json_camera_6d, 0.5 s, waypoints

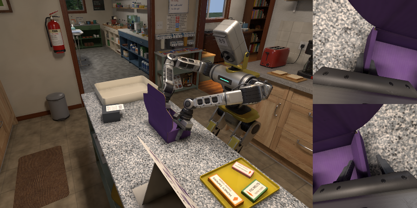R 8 90 1246, -32 91 26, -47 -39 79, 66. L 113 187 1069, -34 90 27, -48 -41 78, 9. Base. Camera 1529, -1 -88 -47
{"right": {"position": [0.008, 0.090, 1.246], "rotation": [-0.819, -0.131, -0.559, -0.475, -0.393, 0.788], "gripper": 0.066}, "left": {"position": [0.113, 0.187, 1.069], "rotation": [-0.813, -0.136, -0.566, -0.475, -0.407, 0.780], "gripper": 0.009}, "base": [0.000, 0.000, 0.000]}

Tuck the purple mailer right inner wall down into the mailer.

{"right": {"position": [0.004, 0.091, 1.247], "rotation": [-0.817, -0.137, -0.561, -0.473, -0.397, 0.786], "gripper": 0.066}, "left": {"position": [0.113, 0.189, 1.071], "rotation": [-0.811, -0.146, -0.566, -0.472, -0.409, 0.781], "gripper": 0.000}, "base": [0.000, 0.000, 0.000]}
